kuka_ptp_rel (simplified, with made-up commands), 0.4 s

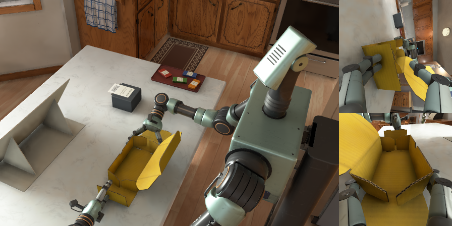R joints 23 9 66 76 -96 -4, 525 -96 959, -5 93 -37, 100 5 0, 126, tips 0 -82 141, 12 68 148, -12 66 146. L joints 19 22 66 99 -91 70, 531 189 1000, 11 -97 -20, -26 -22 94, 61, tips 0 40 145, 12 -38 147, -12 -39 147. Torso joints 814. Base. Camera 58 787 2073, 27 -69 -67, -91 -41 4

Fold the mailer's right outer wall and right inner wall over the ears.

R: GRIP(117.3)
R: SET_thumb({thumb_x 0.0, thumb_y -2.1, thumb_z -0.5})
R: SET_index({index_x 0.0, index_y 2.6, index_z -0.5})
R: SET_middle({middle_x 0.0, middle_y 2.5, middle_z 0.0})
L: PTP_REL {A1 0.78, A2 -0.67, A3 6.37, A4 -8.44, A5 -1.08, A6 12.26}
L: GRIP(59.6)
L: SET_middle({middle_x 0.0, middle_y 1.3, middle_z -0.3})
